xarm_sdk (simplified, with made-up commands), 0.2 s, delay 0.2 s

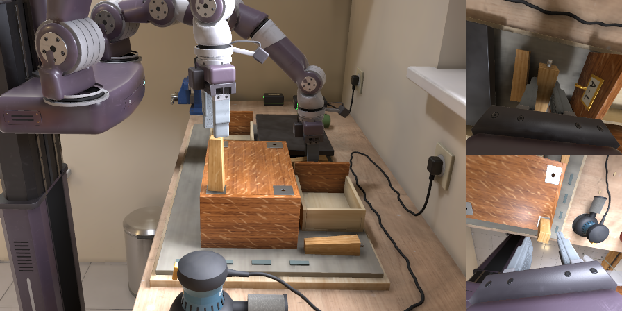R 355 -281 288, 2 -1 -100, 37 -93 2, 50. L 599 28 80, 7 0 -100, 1 -100 0, 29. Base. Camera 390 -1136 589, 0 92 -39, 100 1 1
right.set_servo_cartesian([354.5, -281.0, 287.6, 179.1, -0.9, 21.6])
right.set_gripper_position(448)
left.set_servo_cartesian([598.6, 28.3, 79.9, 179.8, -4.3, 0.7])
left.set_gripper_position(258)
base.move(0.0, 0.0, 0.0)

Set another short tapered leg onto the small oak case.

right.set_servo_cartesian([363.8, -235.6, 335.3, 180.0, -8.3, 67.5])
left.set_servo_cartesian([597.6, 26.5, 163.4, 174.9, -4.3, 8.9])
left.set_gripper_position(0)
base.move(-0.1, 0.1, 0.0)
